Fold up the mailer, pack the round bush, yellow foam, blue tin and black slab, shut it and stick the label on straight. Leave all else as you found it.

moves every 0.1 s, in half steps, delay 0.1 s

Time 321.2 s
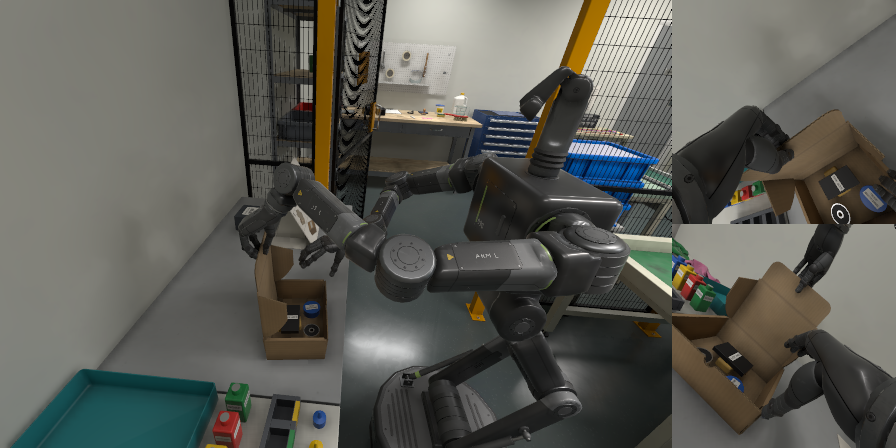C529 R493645439451585478425447462096t515489623i521605624m504606625r487605622l472604603e570606529 L456610412507600500600493498000t516462624i521450625m504451625r488452622l473451609e532579357

R504504527504456495500
R504504527501458494500
R504504527501458494500
R504504527501456494500
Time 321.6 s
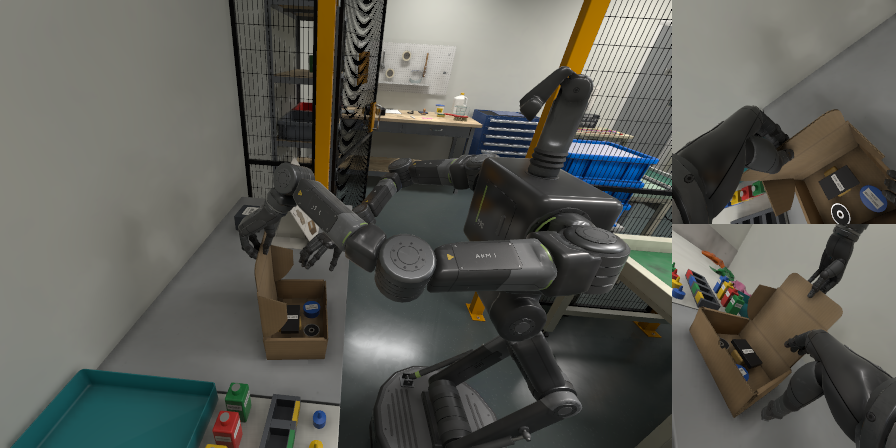C529 R494646444462586467437450441096t515488623i521606624m504606625r487607622l472604602e571594535 L456610412507600500600493498000t515462624i520450625m504451625r488452622l473451609e532579357

R502502525502456496500
R501502526504458495500
R501504526504458495500e465438480
R494510523507456496500
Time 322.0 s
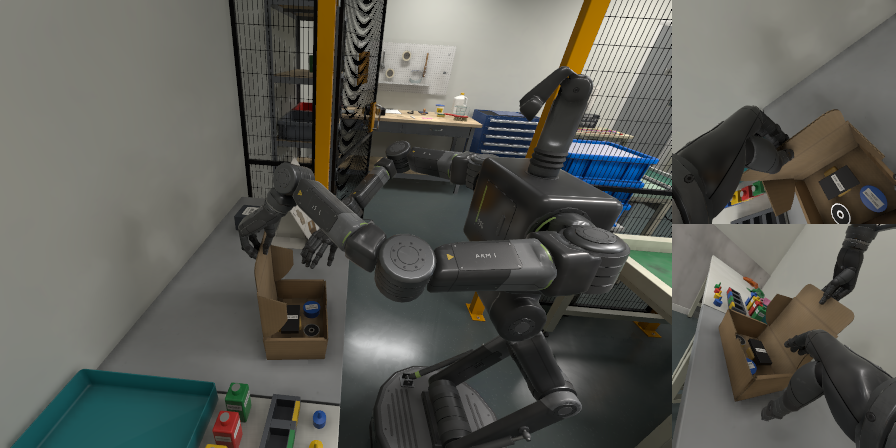C529 R494647449475588459455452424096t515488623i521606624m504606625r487607622l472604602e565579533 L456610412507600500600493498000t516462624i520450625m504451625r488452622l473451609e532579356

R487520521507456496500
R480522516509456496500
R478524515509458496500
R478522515511458498500
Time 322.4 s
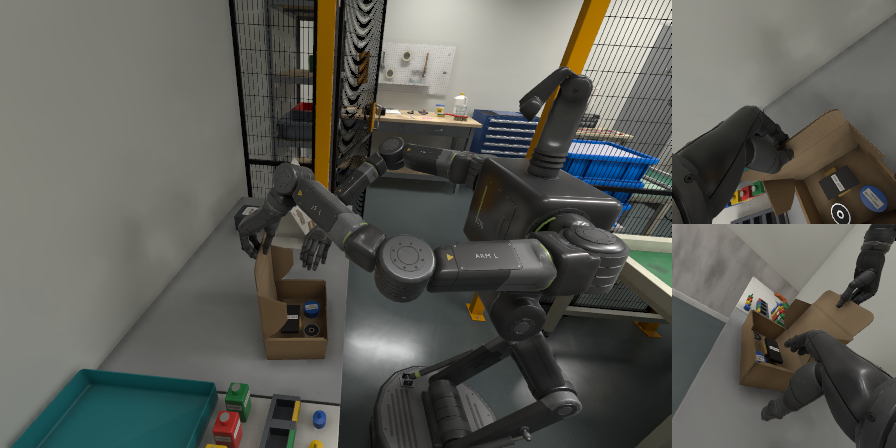C529 R491651453488590458475457413096t515488623i521606624m504606625r487607622l472604602e558576527 L456610412507600500600493498000t515462624i520450625m504451625r488452622l473451609e532579356

R481526515509458499500
R482530512508462497500
R485534510506470498500 L503500498501498502500
R492532506504482499500 L504500499501494512500
